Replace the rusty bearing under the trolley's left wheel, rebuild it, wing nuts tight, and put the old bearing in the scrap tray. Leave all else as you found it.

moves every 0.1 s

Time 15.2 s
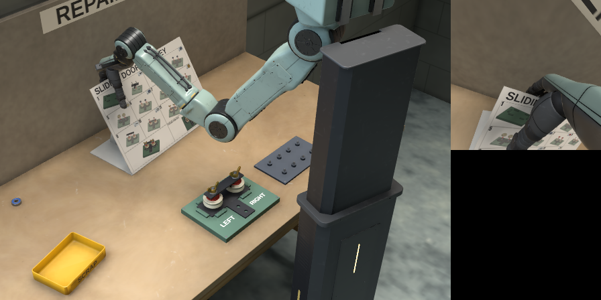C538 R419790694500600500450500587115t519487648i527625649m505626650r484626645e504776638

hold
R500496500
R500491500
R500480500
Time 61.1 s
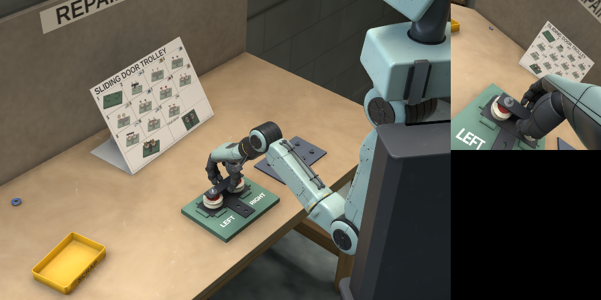C538 R504826629498600502427497569033t520530648i530583650m508582650r487548580e583794547

Rt500503500i500496500m500495500
Rt500503500m500495500
Rt500503500i500496500m500498500
Rt500499500i500496500m500501500
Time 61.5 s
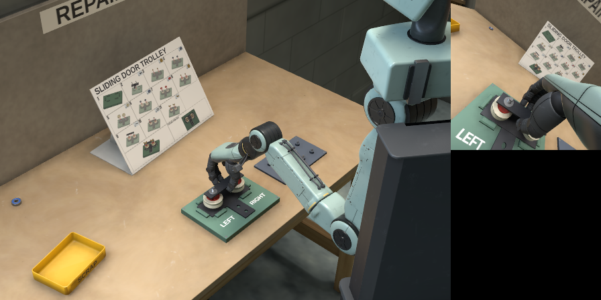C538 R504826629498600502427497569028t520532649i530579650m508579650r487548580e583794547

Ri500496500
Rt500503499i500501500m500497499
Rt501509498i500499499m500495498r500500498
Rt501513498i499496499m499493498r500500496
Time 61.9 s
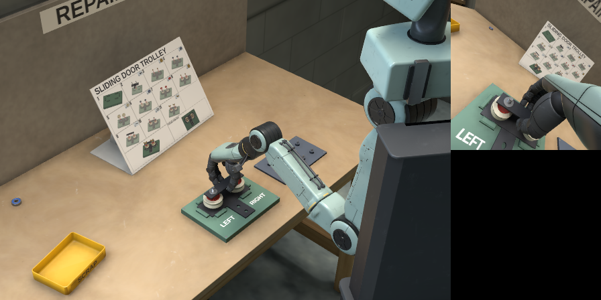C538 R504826629498600502427497569026t520533648i531578649m509578650r487548579e583794547

R500499500t501513498i499495499m499493498
R500494500r500500496
R500488500i500495498r500500497
R500483500t500512497r500500497
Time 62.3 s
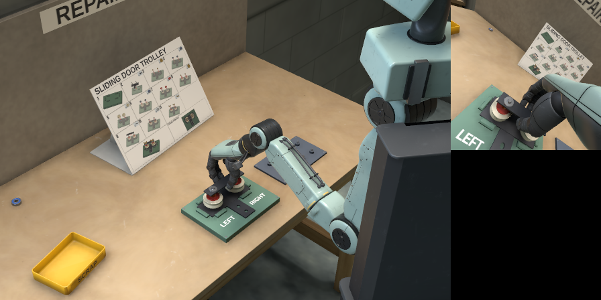C538 R504823629498600502427497569025t520533649i530578649m508578650r487548574e583794548

R502481501r500501497
R508481507
R516484515499500501500i499495499m500493497r500501497
R528491525498500502500
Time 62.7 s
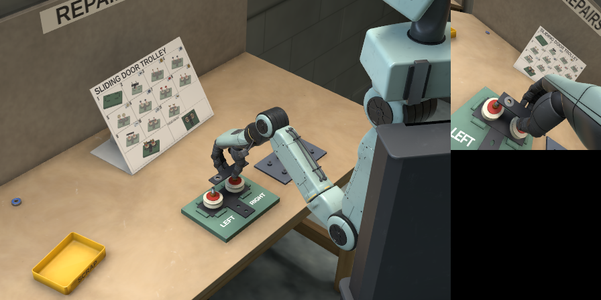C538 R509816634497600502427496569025t520533649i531578649m508578650r487549571e582794551

R539498533498500502500r500501497
R543502536498500502500
R542504536498500502500
R539513533498500501500r500502499
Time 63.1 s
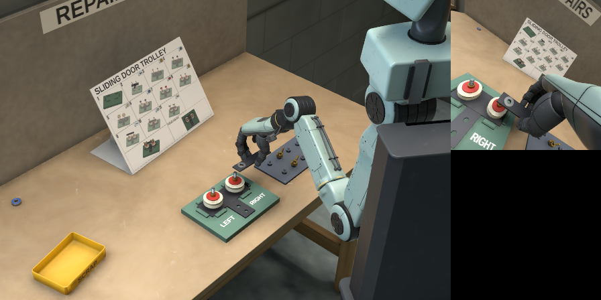C538 R527817649493600498427496568025t520533649i530578649m508578650r487550568e584793557

R535524530498501501500
R525534521
R515539512
R507536505
